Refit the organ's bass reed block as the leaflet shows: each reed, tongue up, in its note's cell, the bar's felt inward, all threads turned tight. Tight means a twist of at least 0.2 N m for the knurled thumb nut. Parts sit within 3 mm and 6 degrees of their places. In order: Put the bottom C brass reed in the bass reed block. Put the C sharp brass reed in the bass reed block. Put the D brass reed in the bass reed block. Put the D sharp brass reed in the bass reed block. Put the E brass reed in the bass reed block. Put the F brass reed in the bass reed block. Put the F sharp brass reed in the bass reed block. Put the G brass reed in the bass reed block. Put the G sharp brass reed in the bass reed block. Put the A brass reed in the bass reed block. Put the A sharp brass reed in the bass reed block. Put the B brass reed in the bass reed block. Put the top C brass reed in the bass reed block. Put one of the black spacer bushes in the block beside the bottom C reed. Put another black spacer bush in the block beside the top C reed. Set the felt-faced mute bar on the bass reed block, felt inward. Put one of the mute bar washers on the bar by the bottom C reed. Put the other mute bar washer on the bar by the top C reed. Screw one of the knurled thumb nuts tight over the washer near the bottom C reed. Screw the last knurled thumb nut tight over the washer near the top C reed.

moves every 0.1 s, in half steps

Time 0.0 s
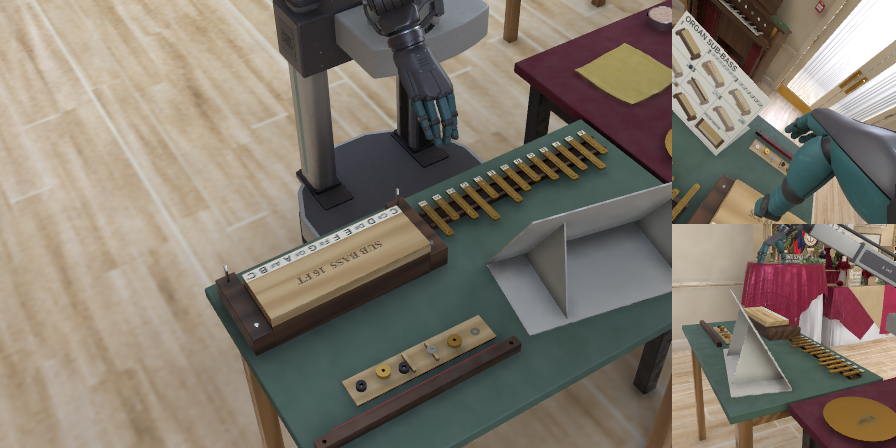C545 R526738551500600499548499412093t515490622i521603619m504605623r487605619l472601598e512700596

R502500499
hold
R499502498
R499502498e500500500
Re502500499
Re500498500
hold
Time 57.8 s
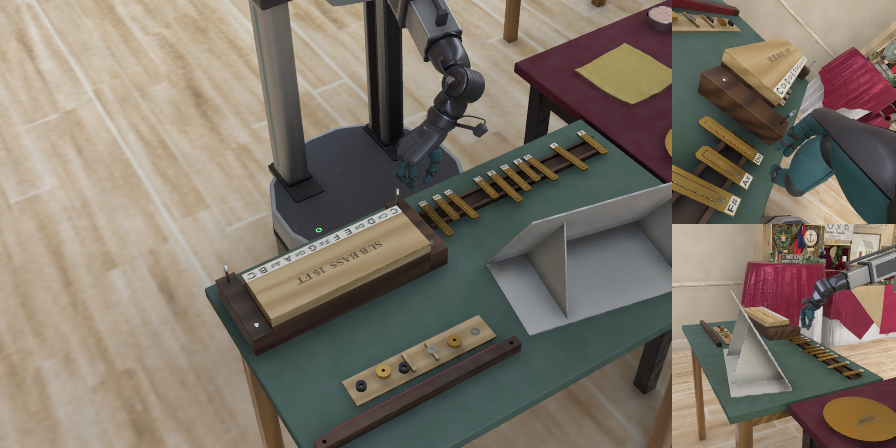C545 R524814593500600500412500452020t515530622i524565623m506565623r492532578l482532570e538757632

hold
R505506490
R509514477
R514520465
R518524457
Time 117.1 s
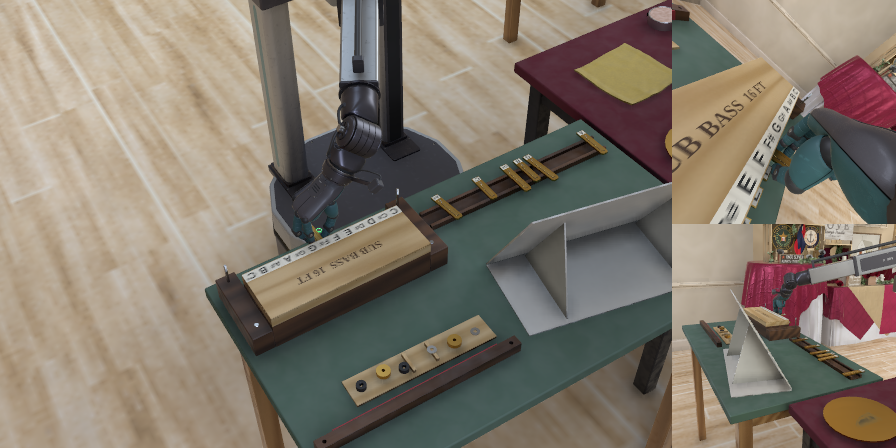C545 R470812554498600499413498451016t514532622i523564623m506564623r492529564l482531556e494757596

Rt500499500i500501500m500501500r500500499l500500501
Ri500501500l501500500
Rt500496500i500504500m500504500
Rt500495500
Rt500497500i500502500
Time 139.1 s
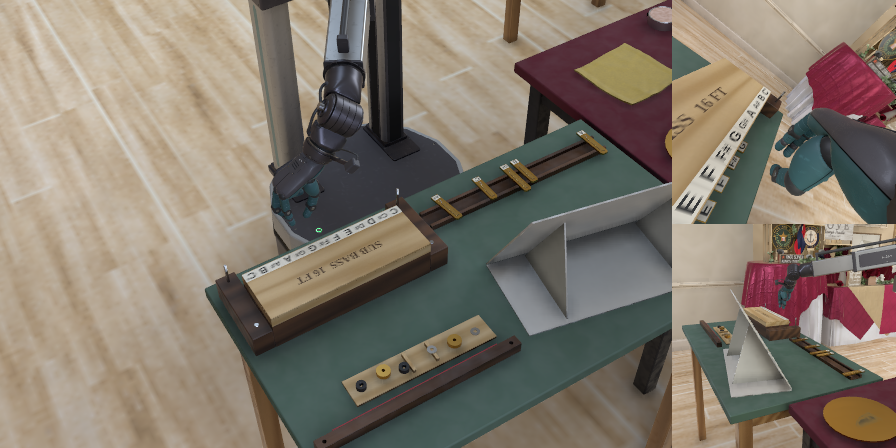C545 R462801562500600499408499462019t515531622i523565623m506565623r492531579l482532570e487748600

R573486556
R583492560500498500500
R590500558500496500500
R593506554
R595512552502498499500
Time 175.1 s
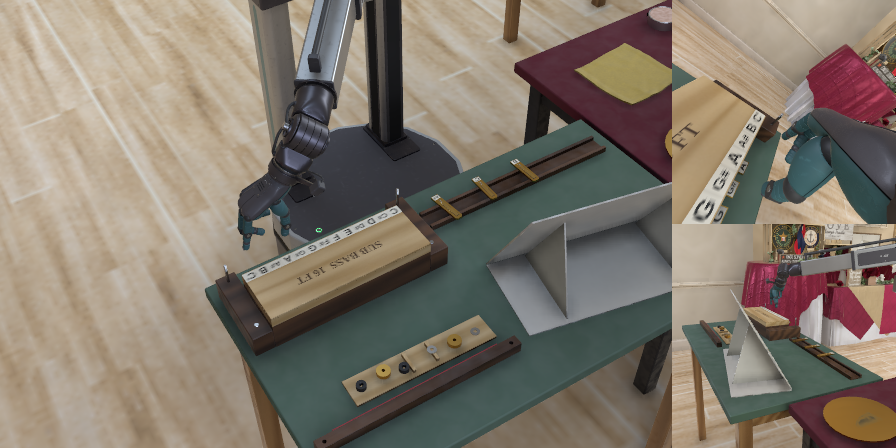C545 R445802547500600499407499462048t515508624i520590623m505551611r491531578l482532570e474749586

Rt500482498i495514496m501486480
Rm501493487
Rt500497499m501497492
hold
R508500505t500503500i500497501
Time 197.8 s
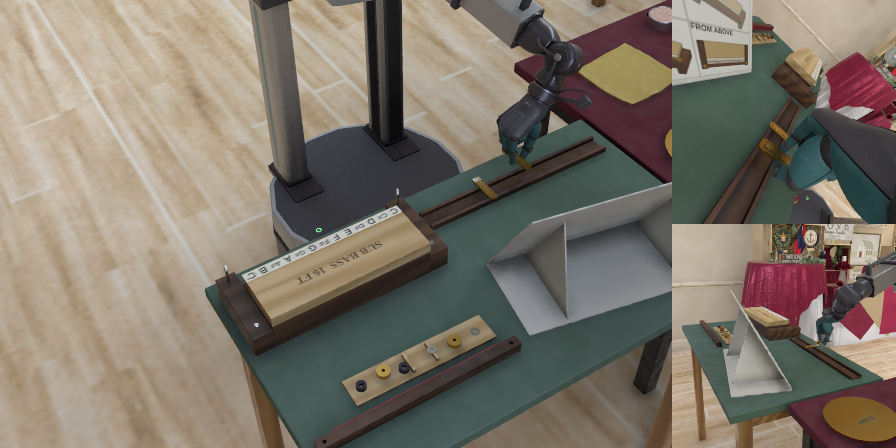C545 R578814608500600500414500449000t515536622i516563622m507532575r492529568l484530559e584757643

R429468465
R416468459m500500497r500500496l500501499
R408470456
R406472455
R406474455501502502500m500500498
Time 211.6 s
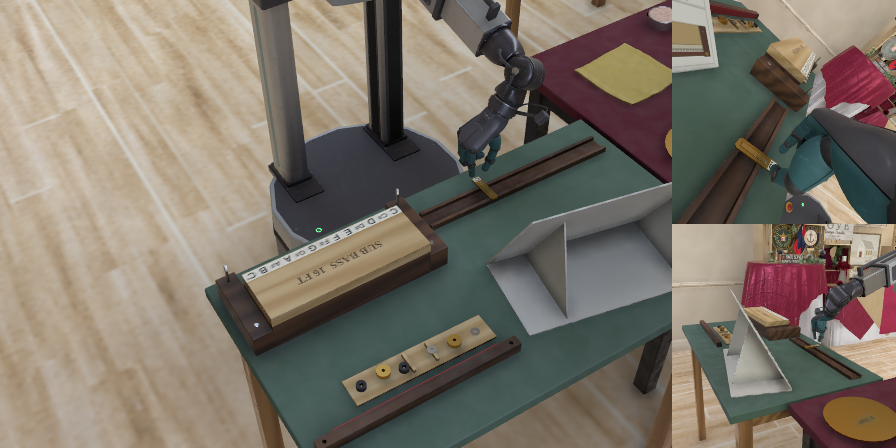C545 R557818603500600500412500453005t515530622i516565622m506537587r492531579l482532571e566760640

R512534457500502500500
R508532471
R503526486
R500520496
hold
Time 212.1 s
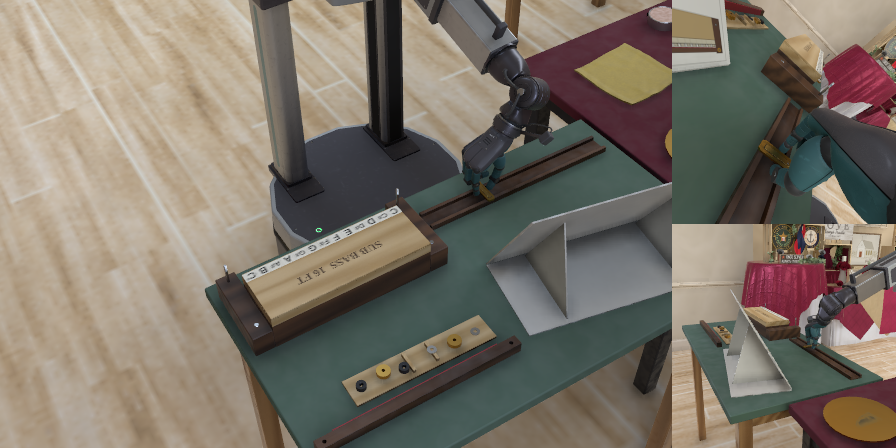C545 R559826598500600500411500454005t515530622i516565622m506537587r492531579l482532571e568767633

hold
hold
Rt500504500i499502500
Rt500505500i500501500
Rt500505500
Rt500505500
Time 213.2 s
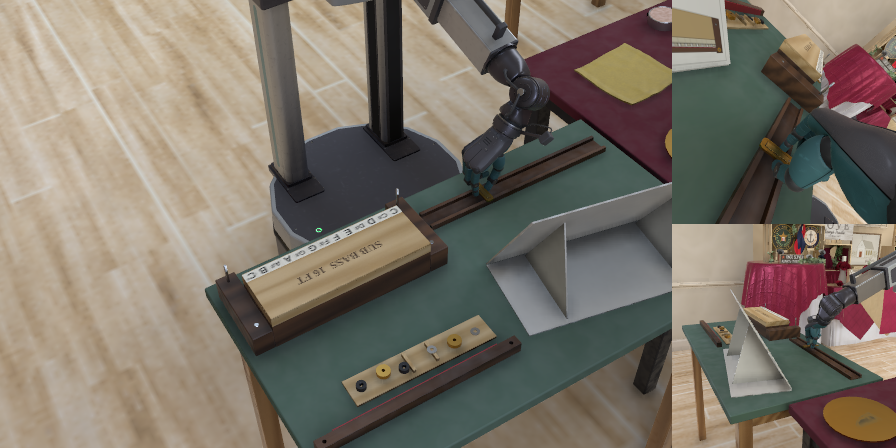C545 R559825598500600500411500454000t515537621i516566622m506536585r492531577l482532569e568767633

R499478498m500498496r500499496l502499496
R499464498m500498496r500499496l502499496
R497456499i502487497m500499496r500499496l501499496
R490456495m500499496r500499496l501499496
R481458488m500499496r500499496l500500497
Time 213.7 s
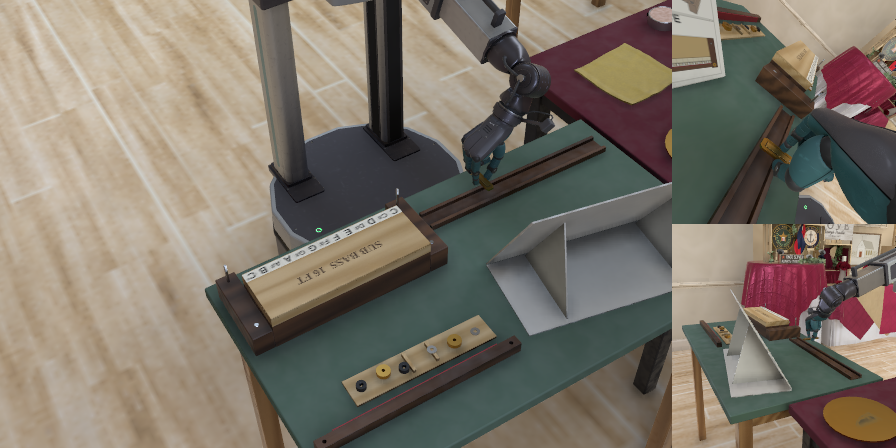C545 R558816597500600500411500454000t515538621i515566622m507534579r492529571l484530562e567759634

R462460478t502512495m500499496r500499496l500500497
R443458468m500499496r500499496
R427458461m500499496r500499496l500501498
R417458457t501512495m500499496r500500496
R412460454
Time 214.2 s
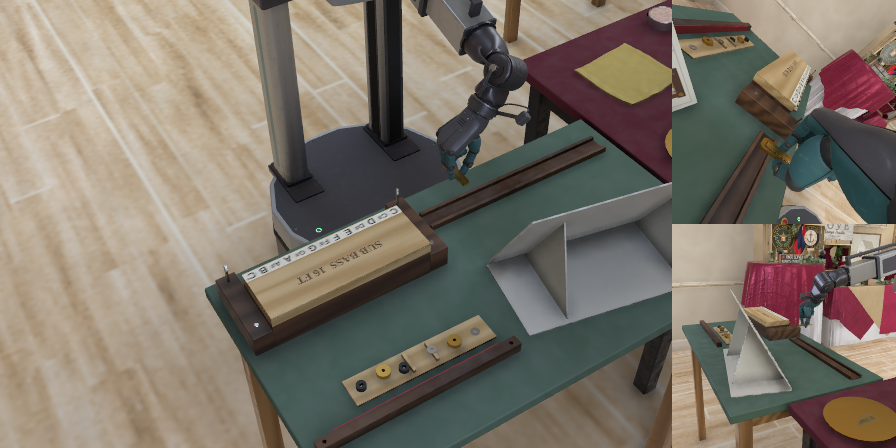C545 R541804589500600500411500454000t515538621i515566622m507532573r492528566l483531558e553749627

R410466455m500500497l500500499
R409472458500498500500
R412476459r500501498
R410482461
R407492463499500503500
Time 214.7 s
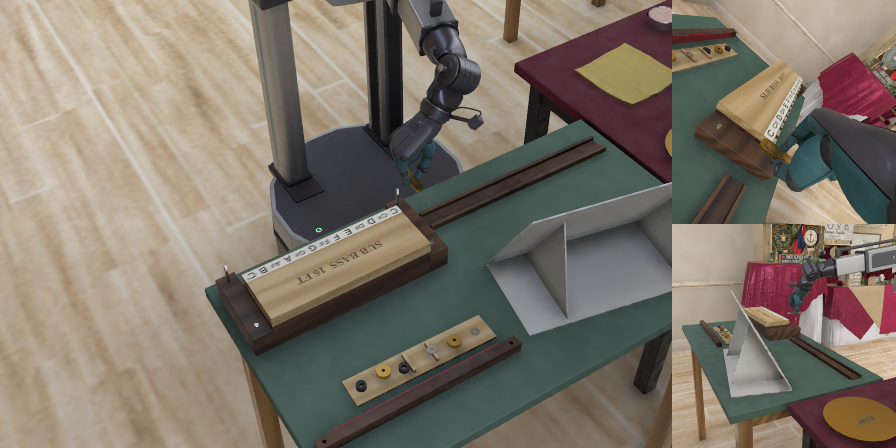C545 R517797578501600501412501453000t515538621i515566622m507532570r492529564l483531556e533743617

R403500464
R401506465
R401510465
R398512464
R399514466
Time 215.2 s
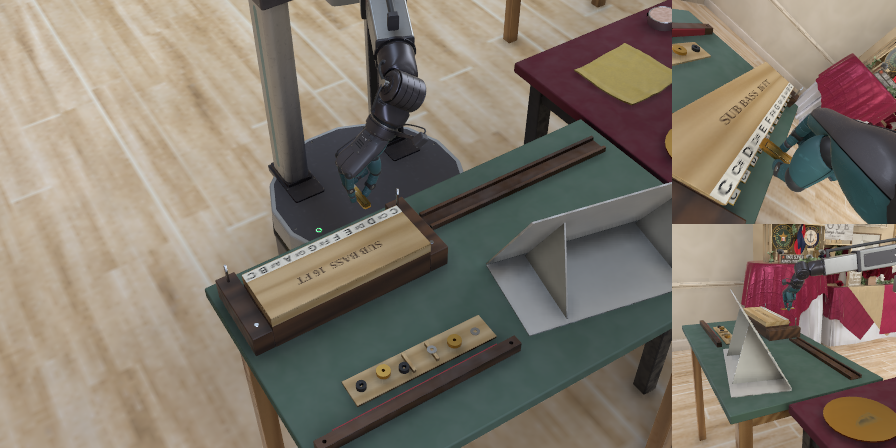C545 R489798568500600500412500452000t515538621i515566622m507532570r492529564l483531556e510744609

R399514466500498500500
R399516466
R399518466
R402518467
R401518465
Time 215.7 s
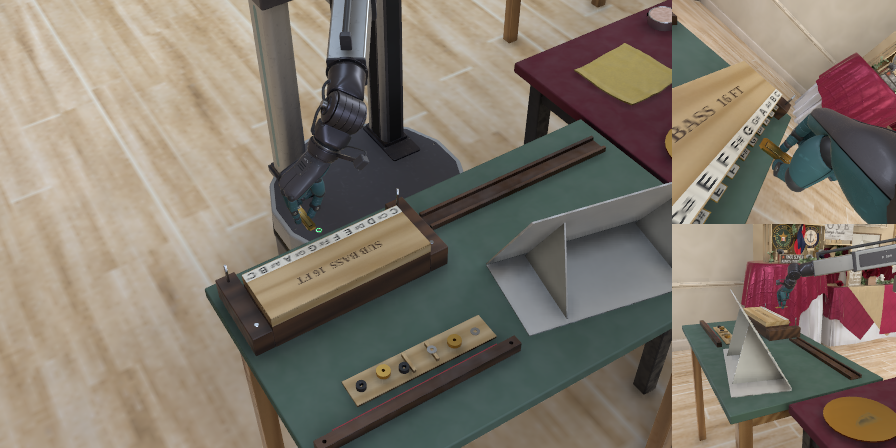C545 R462802559501600501412501452000t515538621i515566622m507532570r492529564l483531556e487748600

R400518463
R402518462
R409518462
R420520464
R438518466
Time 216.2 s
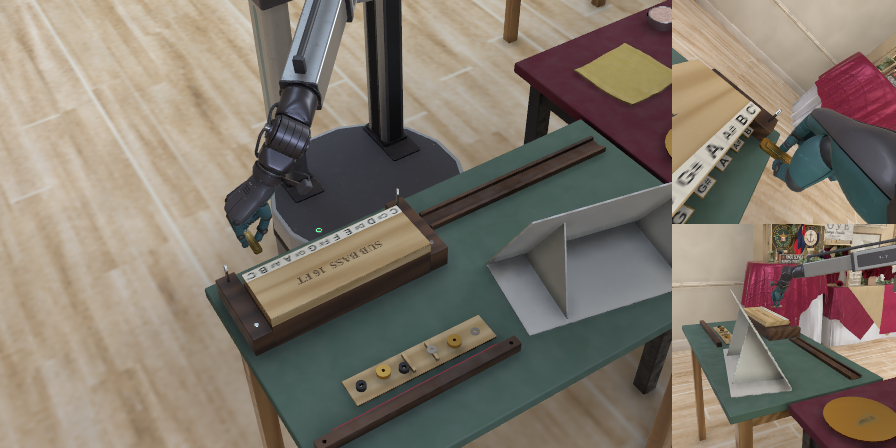C545 R436807549501600501412501452000t515538621i515566622m507532570r492529564l483531556e464752589

R456516470
R477514474498498501500
R494514479
R504512481
R507510485
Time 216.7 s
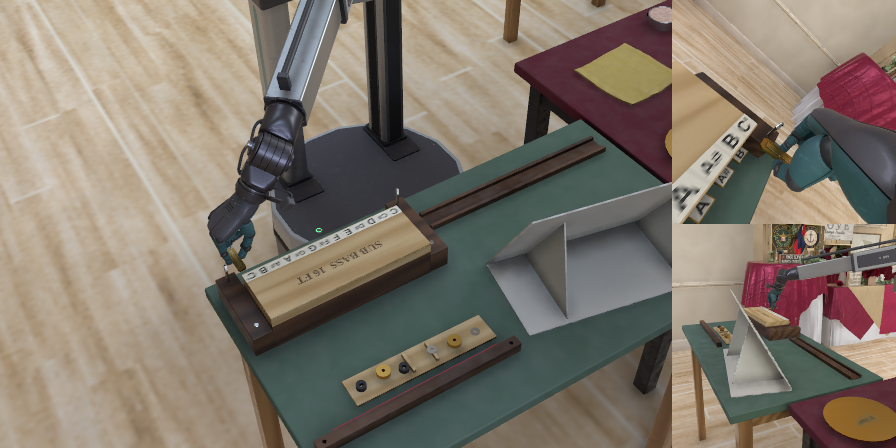C545 R430811543500600500413501451000t515538621i515566622m507532570r492529564l483531556e458756583

R507508489
R506504493
hold
hold
hold
Rt502511496r499500498
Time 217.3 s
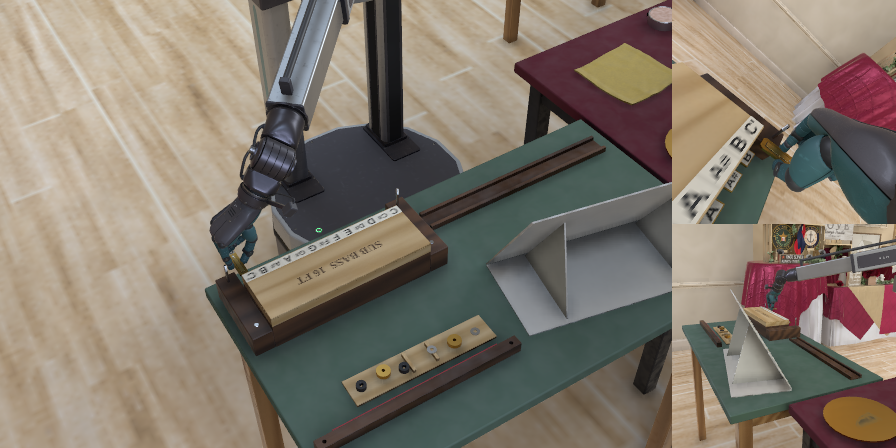C545 R430812541500600500413500451000t515538621i515566622m507532570r492529564l483531556e459757582

hold
hold
hold
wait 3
R504498499501500502500
R506498498500500504500
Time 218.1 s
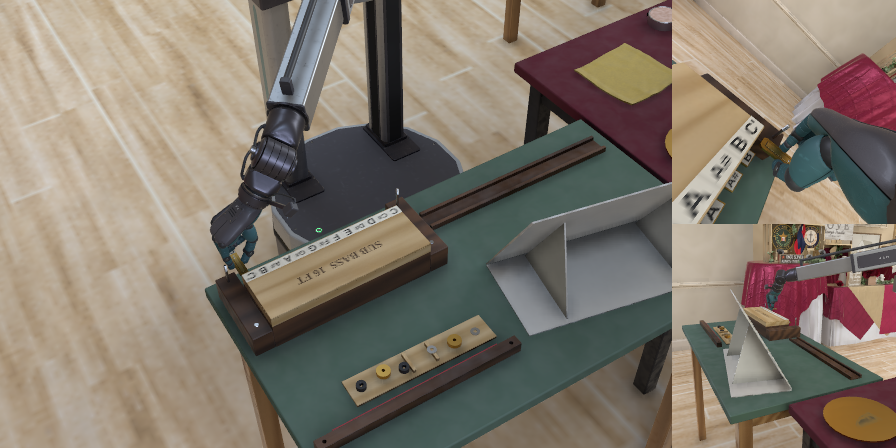C545 R431812541499600500413500451000t516537621i515565622m507532570r492529564l483531556e460757581

R509498495498500507500
R511500494497500510500
R510500492
R508498493
R507498491
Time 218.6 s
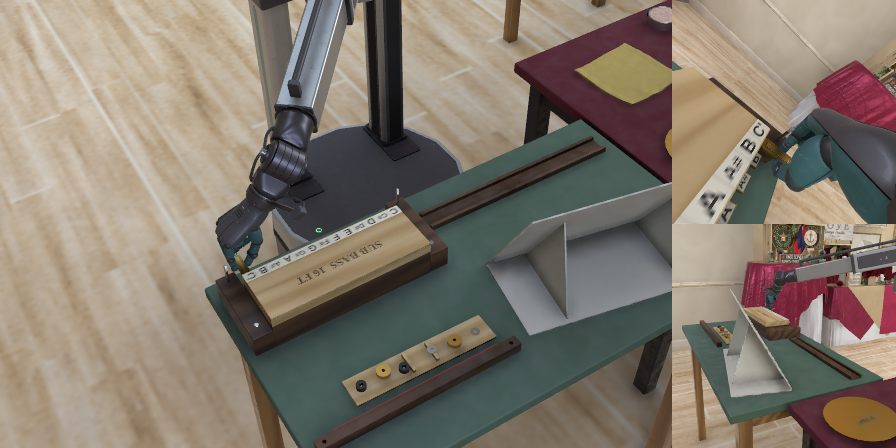C545 R433812539495600499413495451000t516537621i515565622m507532570r492529564l483531556e463758581

R507500489
R507500489
R507500489
R507500489
R507500491
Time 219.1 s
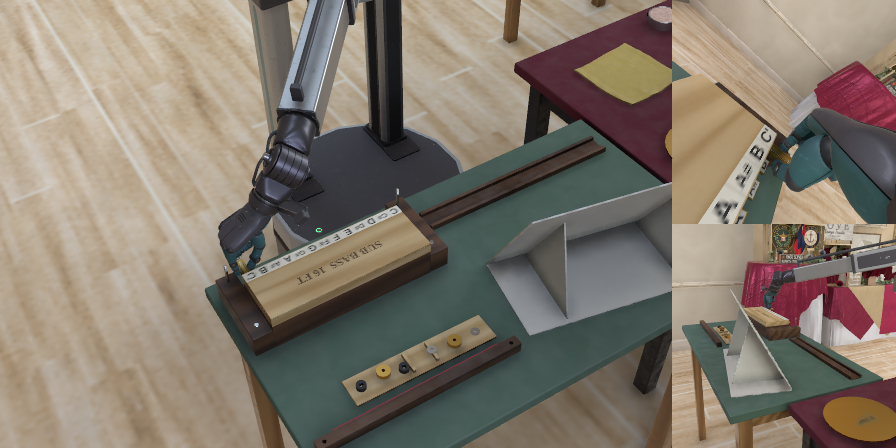C545 R434812536495600499413495451000t516537621i515565622m507532570r492529564l483531556e465758578

R506500493
hold
R501498497t500511496r500500499
hold
hold
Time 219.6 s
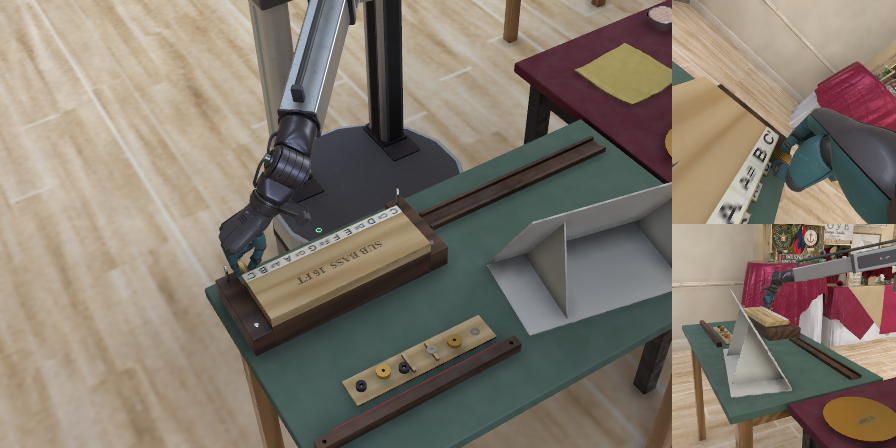C545 R434812536495600499413495451000t515537621i515565622m507532570r492529564l483531556e465758577

Rt501506498i501494499
Rt501500500i500501500r499500500
Rt501500500r499500500
Rt500499500r500500499
Rt500499500i500501500r500500499
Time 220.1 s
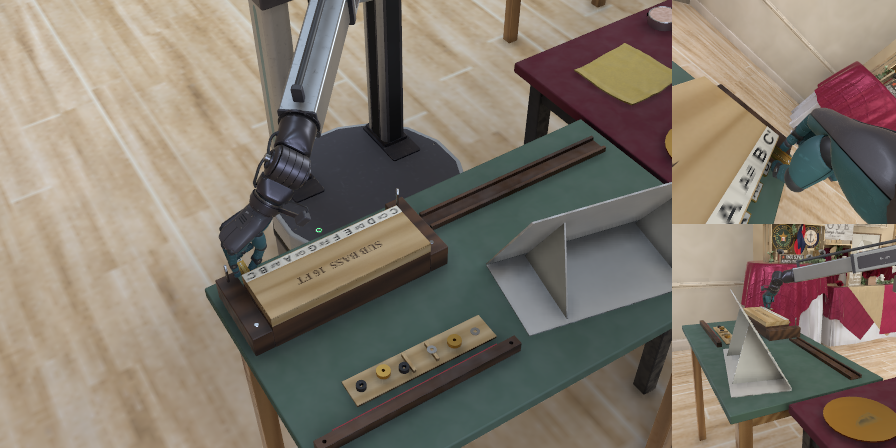C545 R434812536495600499413495451000t515536622i515567622m507532570r492529564l483531556e465758577

Rt500499500
R497500508
R490500519
R482500537i500499500
R473500553i500498500
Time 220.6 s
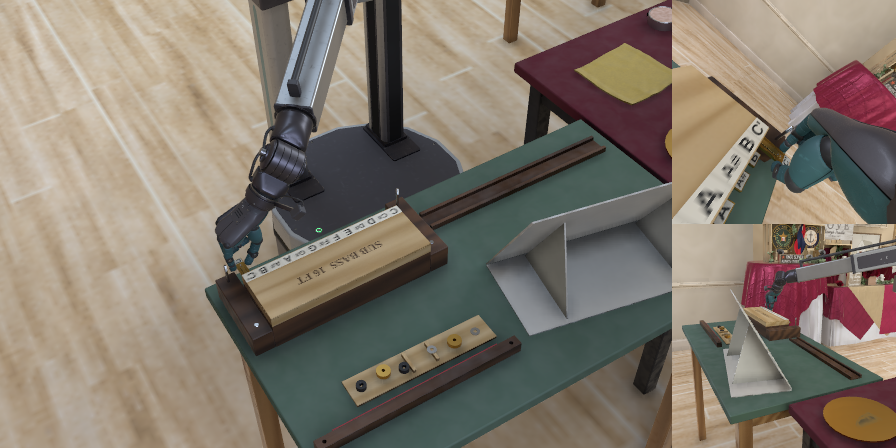C545 R431812542495600499413495451000t515535622i516568623m507532570r492529564l483531556e463758581

R479502553502494499500t500497500i500499500m500500503r500500503l500500502
R500504539502484495500
R513506518502482493500t500496500m500500505r500501504l500500502
R516504503502488493500t500495500i500501500m500502510r500501506l500501508
R515502490500494496500t500495500r500501506l500501507
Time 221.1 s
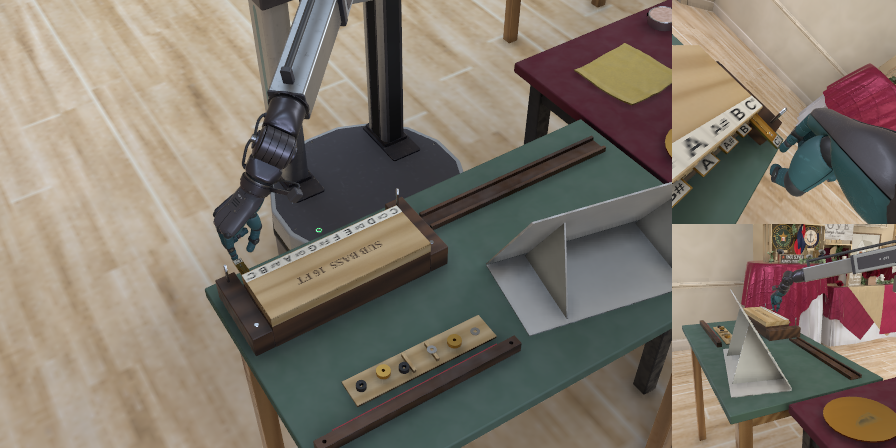C545 R432813548499600499419499442005t515530622i516568623m507533578r492529570l482531562e460758591

R517498478
R520496469m500501503r500501503l500501502
R521496464m500501503r499501503l500501502
R520496467r499501504l500501505
R517494472m499501503
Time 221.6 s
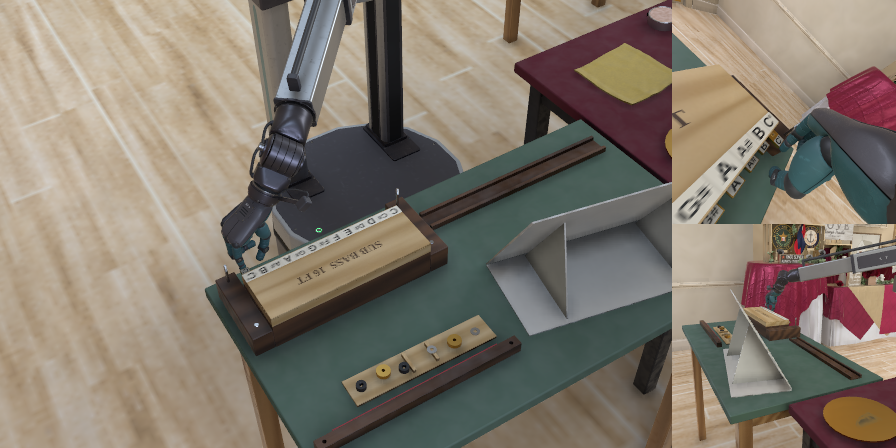C545 R437812540500600499419499441009t515527622i516568623m507535584r491531576l482532568e463757584

R513494478m499501502l500500502
R509498484l500500501
R507500489l500500501
Ri499500500
hold
hold
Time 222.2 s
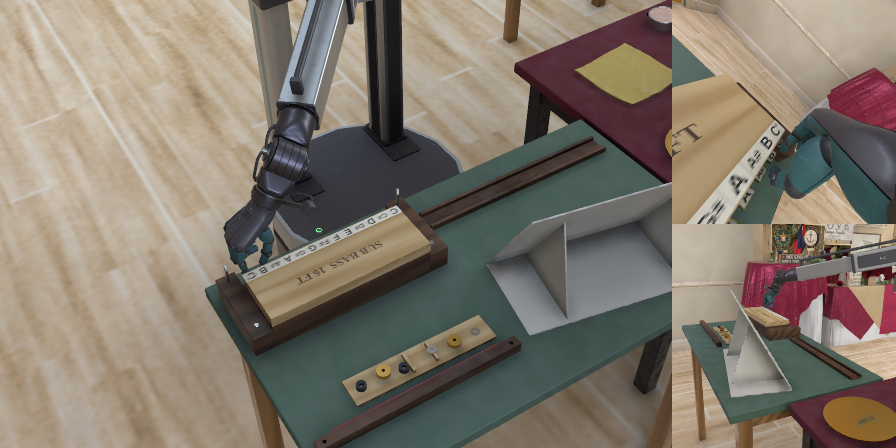C545 R438812537500600499419499441009t515527622i515568623m506535586r491531578l482532569e464757581

R497494510
R491488521i500499500
R488476524500498500500
R490466523500496500500m500501501l500500501
R500464522500492500500
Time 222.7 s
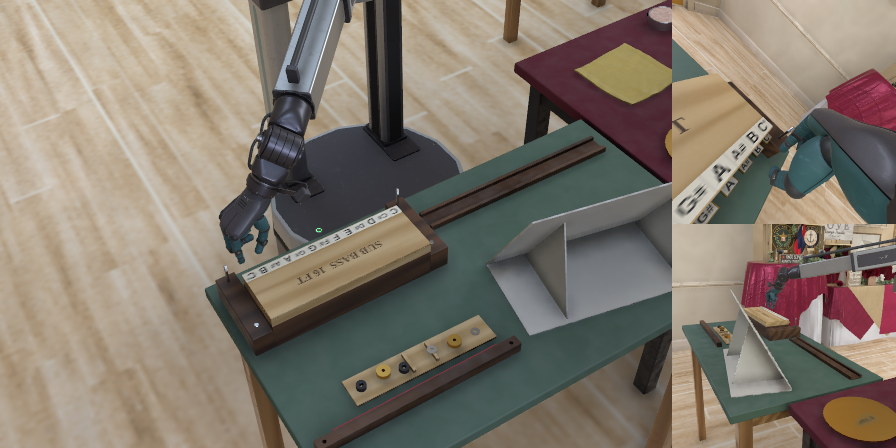C545 R436807542500600499420499440009t515527622i515567623m506536586r491531578l482532569e462753586

R513468517500488500500i500501500
R533470513500484500500
R550470513499480498500
R567474513499476498500
R581480510499474498500l501501501
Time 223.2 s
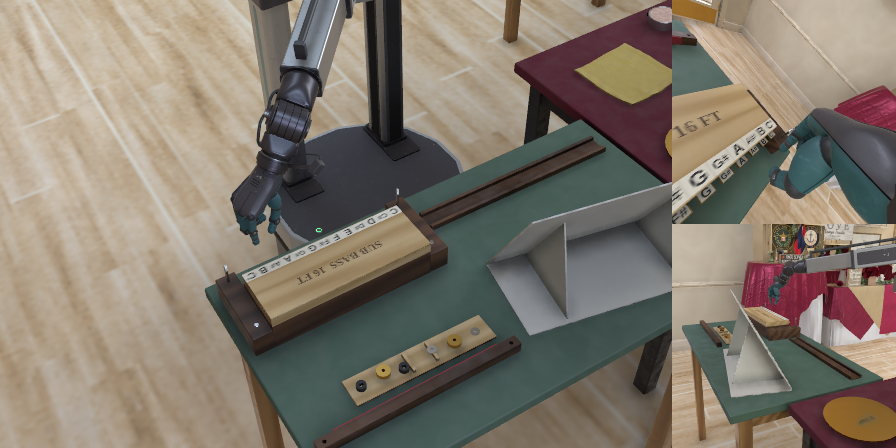C545 R446799547501600498431499427010t515527622i515568623m506536587r491531578l482532570e468745594

R591486504499470496500
R596492500499468496500
R600496498499466496500l500500501
R599500497498468494500
R588502496498472494500
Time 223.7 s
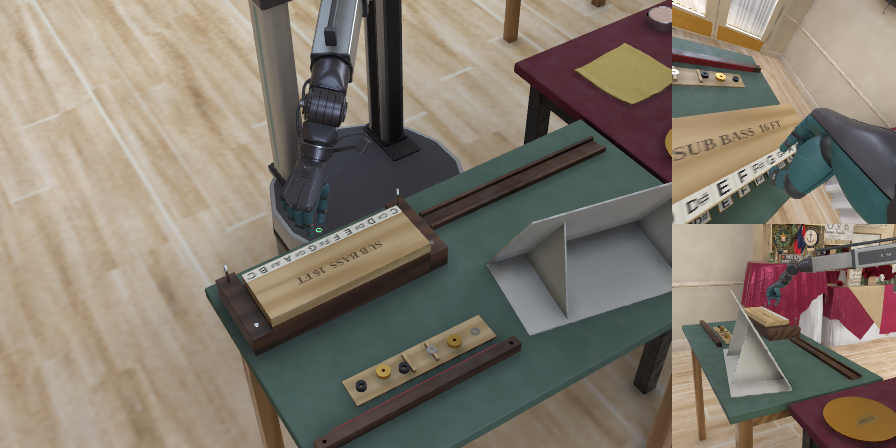C545 R472796547503600497455499411010t515527622i515568623m506536587r491531578l482532570e483743599

R573502496499476496500
R552502497499482498500
R533502498499488498500
R516502498
hold
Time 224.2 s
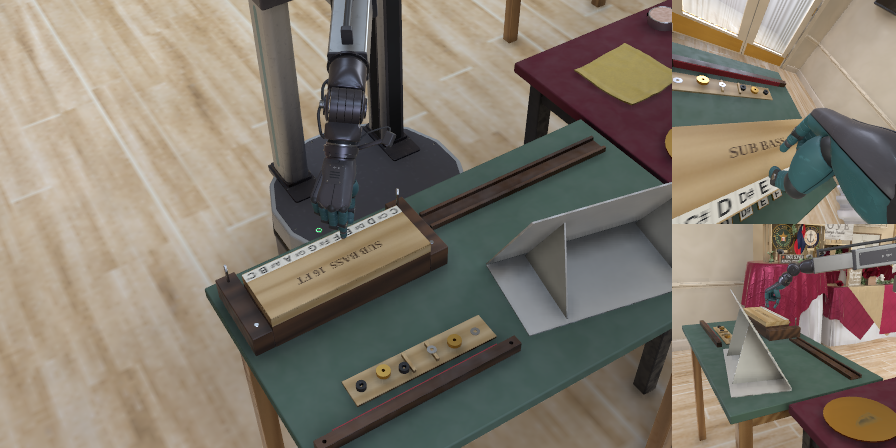C545 R485797547505600497469499405010t515527622i515568623m506536587r491531578l482532570e490744600

hold
hold
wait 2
Rt500496501i500505500
Rt499485503i499517500
Rt500475502i500528498
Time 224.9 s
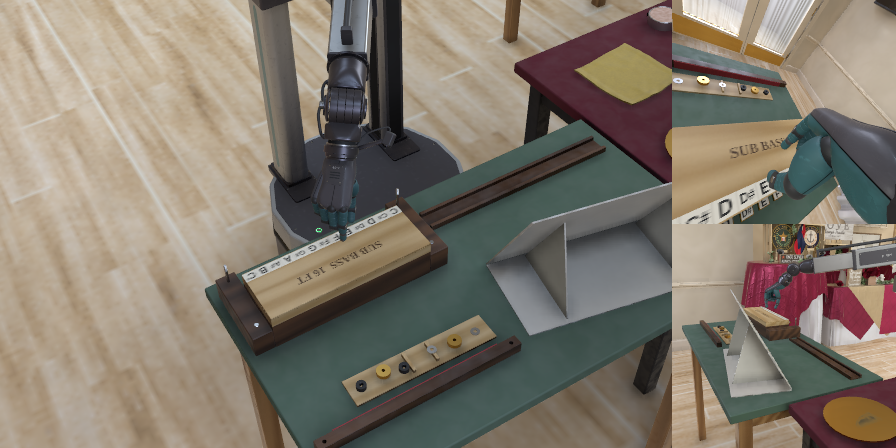C545 R485797547506600497469499405024t515519624i515579623m506536587r491531578l482532570e490744600

Rt500469500i500529496
Rt501477498
Rt500486498
Ri501503499
hold
hold
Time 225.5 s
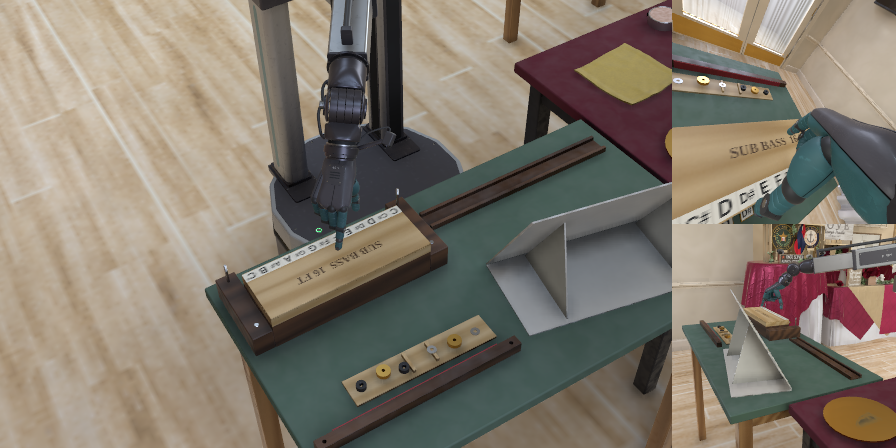C545 R485797547506600497469499405065t515490622i516603619m506536587r491531578l482532570e489744600

B501495500
B502486500
B504477500
B506468500
B507459500
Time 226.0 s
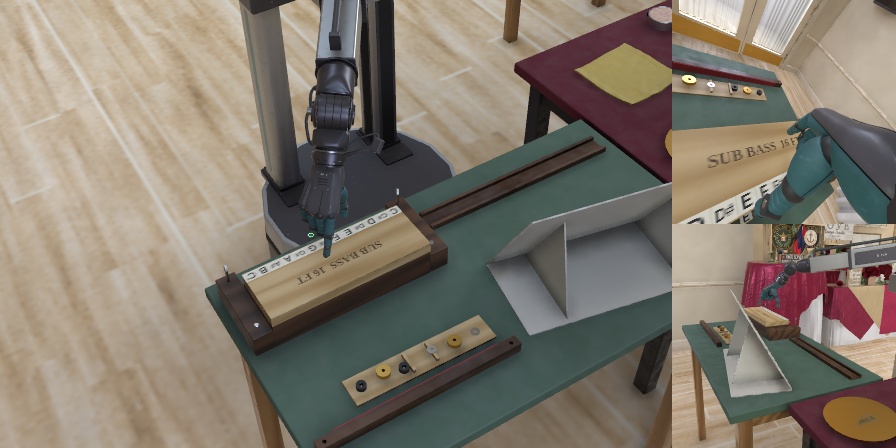C545 R478797541505600497469499405065t515490622i516603619m506536587r491531578l482532570e482744594

B508451500
B509445499
B511440499
B512436500
B512433500
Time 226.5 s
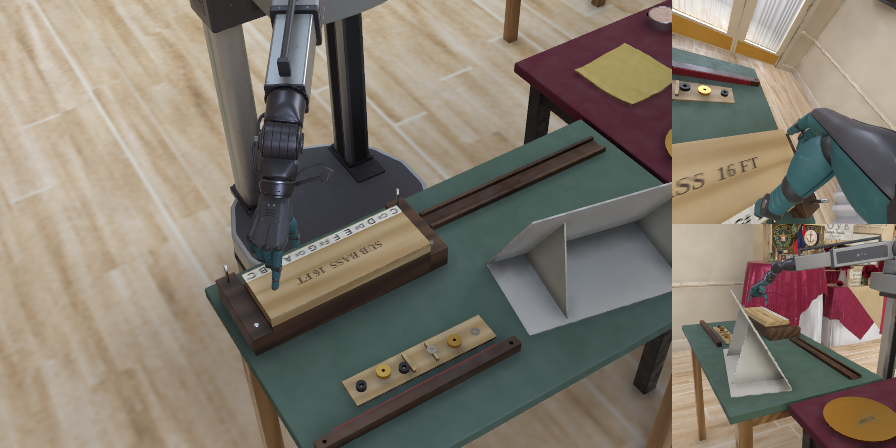C545 R453797521505600497468499405065t515490622i516603619m506536587r491531578l482532570e458744575

B511432500
B511433500
B511435500
B511439500
B510444500
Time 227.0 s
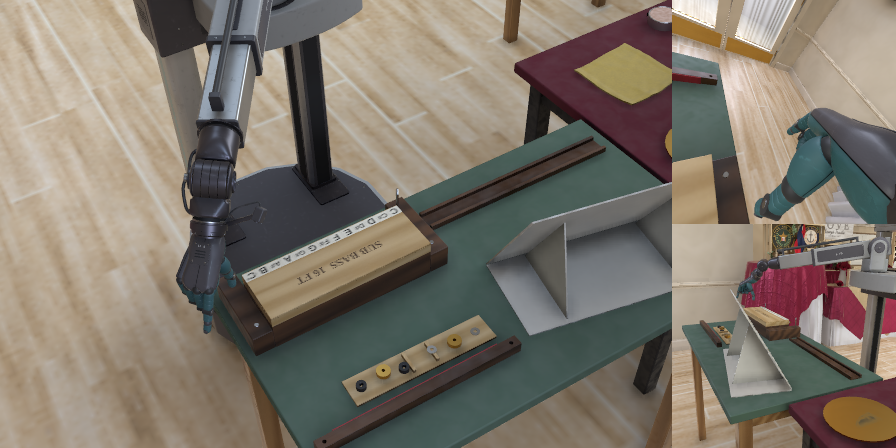C545 R424797499506600497468499405065t515490622i516603619m506536587r491531578l482532570e429744552

B509450499
B507457499
B506466500
B504475500
B502485500
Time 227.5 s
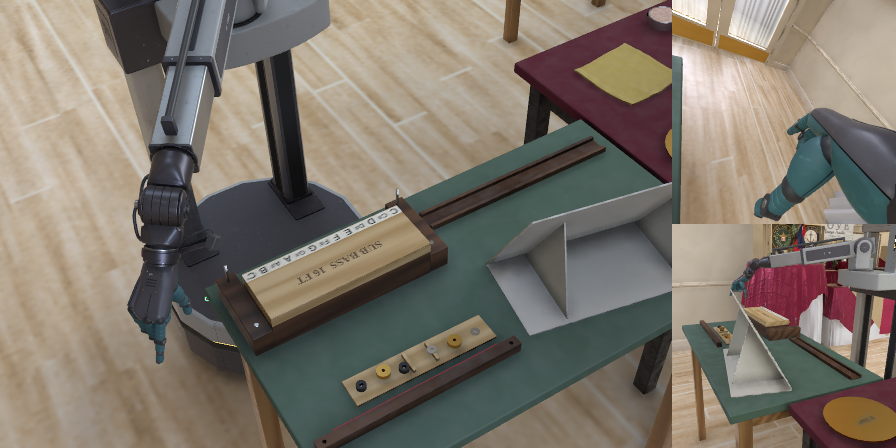C545 R407797485506600497468499405065t515490622i516603619m506536587r491531578l482532570e412744539

hold
hold
hold
hold
hold
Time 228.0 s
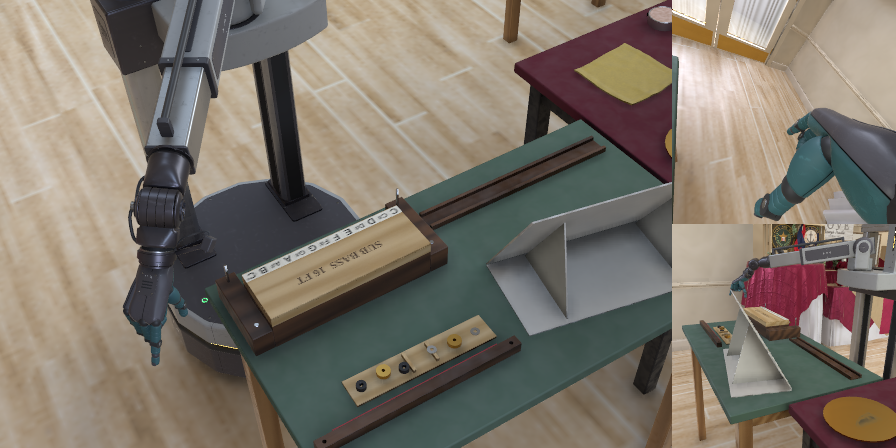C545 R406797485506600497468499405065t515490622i516603619m506536587r491531578l482532570e411744538

hold
R504500499
R519502499t500504500i499497501
R536506499t500507500i499494502
R561510498500492500500t500510500i499491503
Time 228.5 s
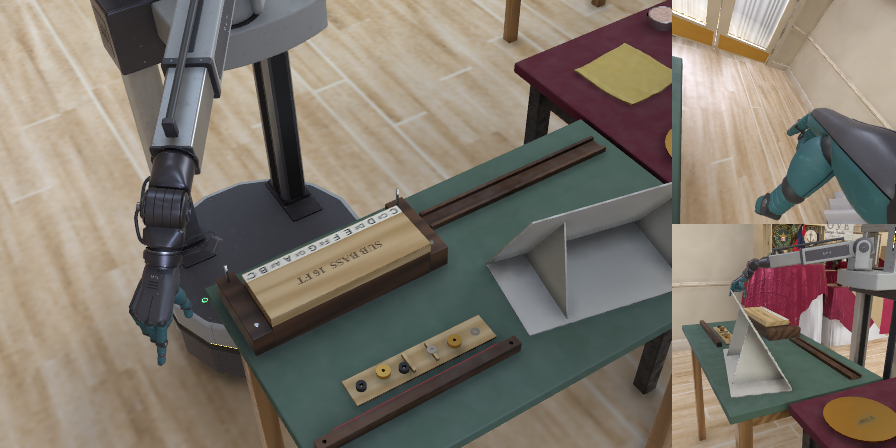C545 R410798485506600497468499405060t515494622i515600620m506536587r491531578l482532570e414744538

R583514498499486498500t500510499i500490502
R597516497499482498500t500509497i500490496
R606516496499478498500t500510490i500490491
R607518494500476496500t501510487i501490486
R607520494500476496500t501510488i501490487
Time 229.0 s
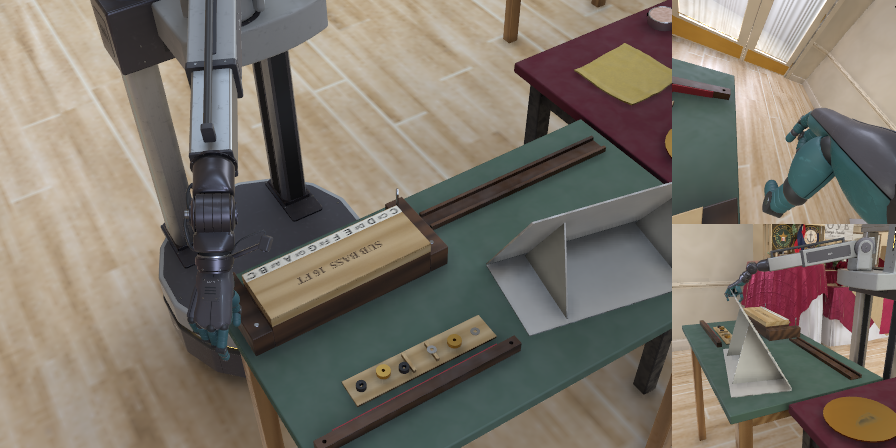C545 R436802484507600498485499401035t515510614i515584613m506536587r491531578l482532570e431748537

R607520494499478496500t501509492i502490492
R606522496499478496500t501510495i501490497
R606522498500478496500t501510496i501494499
R606522498500476496500t501504498i501495500
R606522496500476496500t500503499i500496500
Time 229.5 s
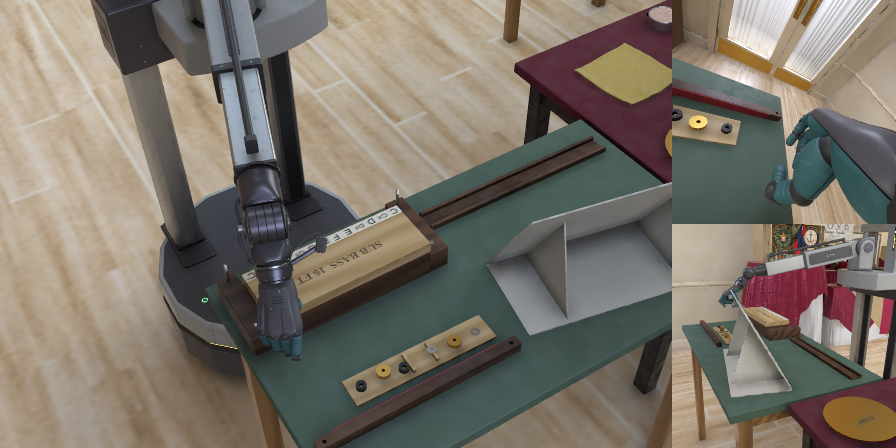C545 R465808483510599499507499400014t517524604i517571605m506536587r491531578l482532570e450753535

R606524496500478496500t500499500i500499500
R606524498500478496500t500503499i500497498m500499499r500500498l501500499
R604526499500478496500t501500500i500499500m500500501r501500500l501500501
R599528497500478496500t500501500m500500501r501500500
R590530496500480496500t500502499i500497499m500500499r500500499l501500500
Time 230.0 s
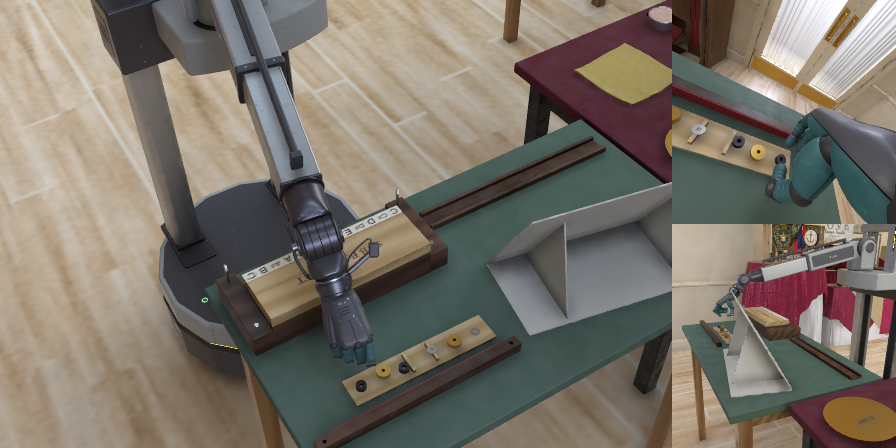C545 R494814483512599502527499404012t518525604i517569605m506536587r492531578l482532570e469760530

R572530498499486498500t500501500i500499500m500501500r499500500l500500501
R551528498499492498500t500501500i500501500
R530526499i500501501
R515524499
R506522500r500500499
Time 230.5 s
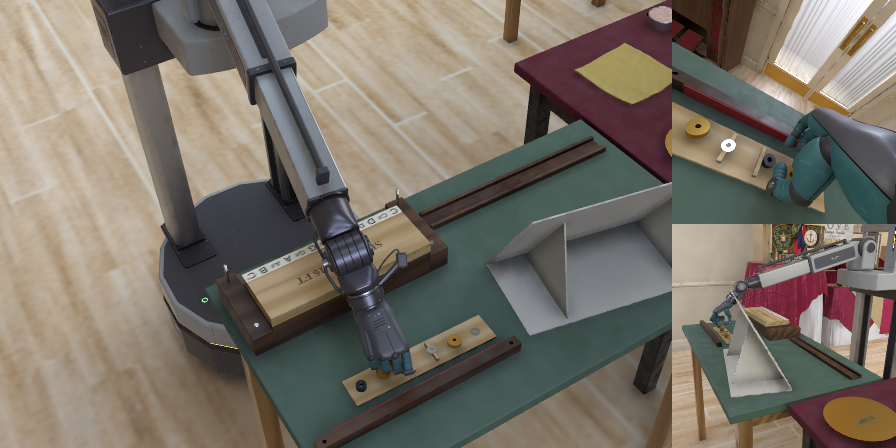C545 R506822483513599503534498406010t517527604i518568605m506537587r491531579l482532571e478767528

R502518499
R499512498
hold
hold
hold
R500500500
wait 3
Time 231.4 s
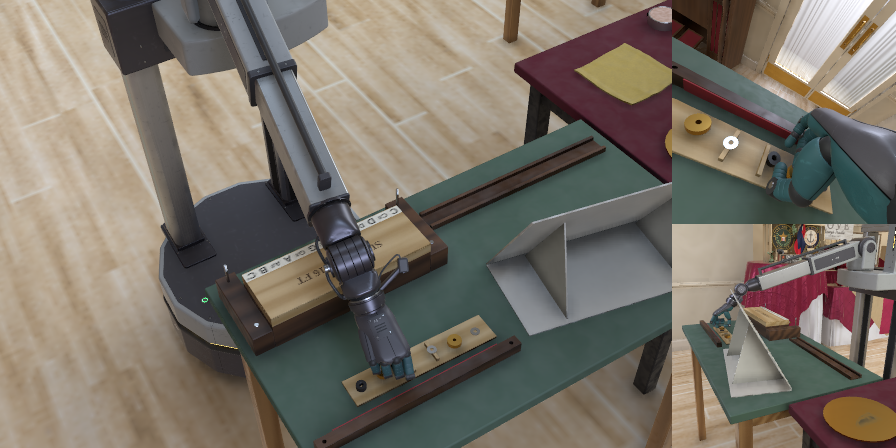C545 R507825483513599503534498406010t517527604i518568605m506537587r491531579l482532571e478769528

hold
R497500499
hold
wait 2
R504508505
R509518507
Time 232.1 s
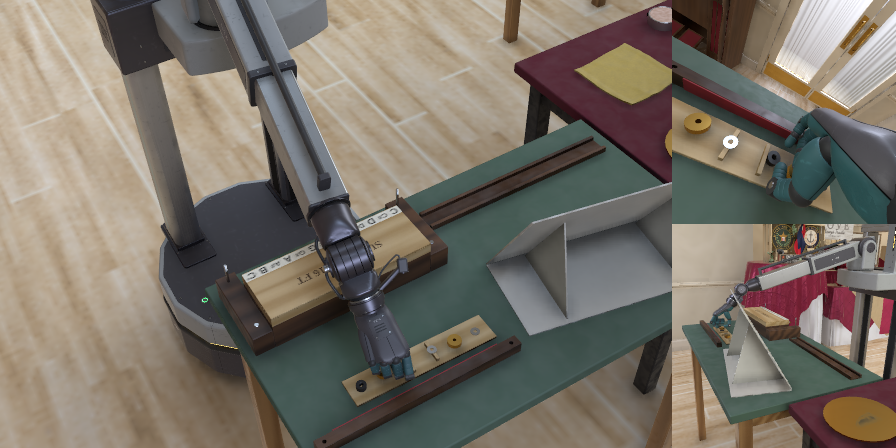C545 R507825483514599503534498406010t517527604i518568605m506537587r491531579l482532571e478770528

R507520506
R503520501
R500514500
R500510500
hold
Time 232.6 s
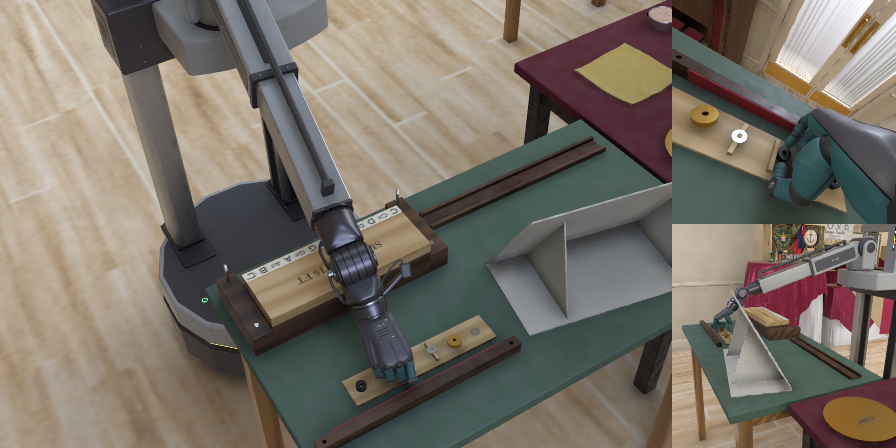C545 R508830484514599503534498406010t517527604i518568605m506537587r491531579l482532571e479774529

hold
Rt500501500i500498500
R499502498t500505500i500495499
hold
Ri500495499
Ri501496499
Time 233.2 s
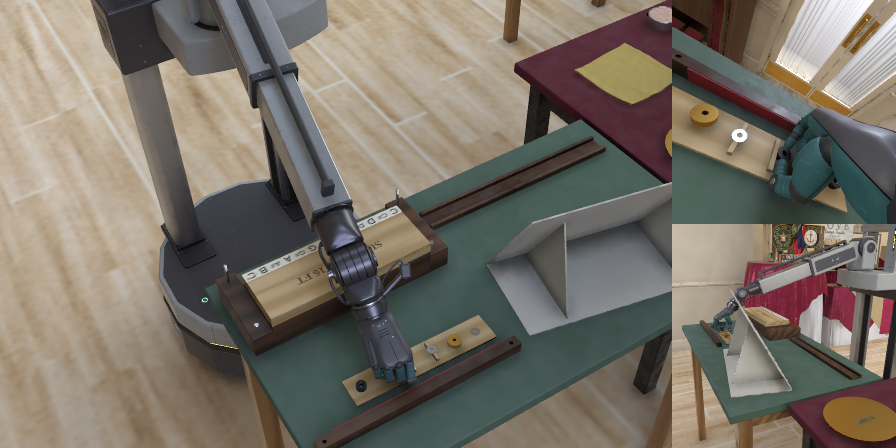C545 R508830484513599503534498406003t517531604i518563604m506537587r491531579l482532571e479774529

Rt500502501i501496500
Rt500499500i500499500m500499500l501501500
Rt500502498i500497498m500498497r500499496l501500498
R500500500t501504497i501495496m500498496l502499496
R500492500i501495497m500498496r500499496
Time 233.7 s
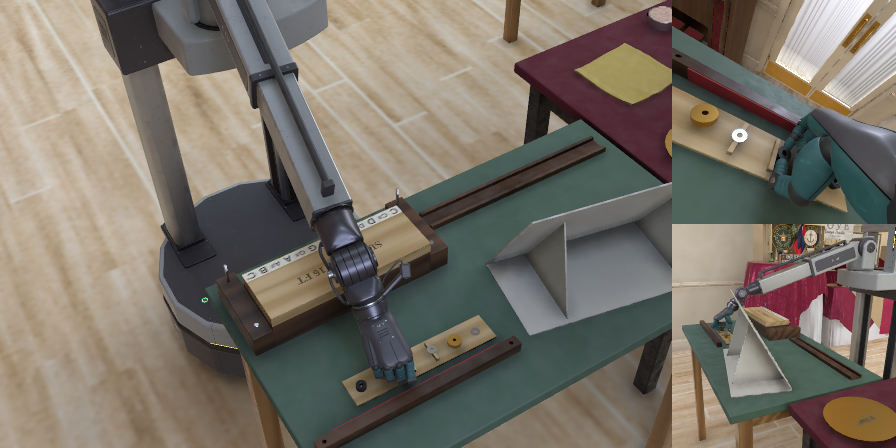C545 R508830484513599503534498406001t518532603i518562604m506535584r491531576l482532568e479774529

R499482498t500506498i501493497m500498496r500499496l502500496
R499470498m500498496r500499496l502499496
R500460500m500499496r500499496l501499496
R500456504m500499496r500499496l501499496
R500456511m501499496r500499496l501500497
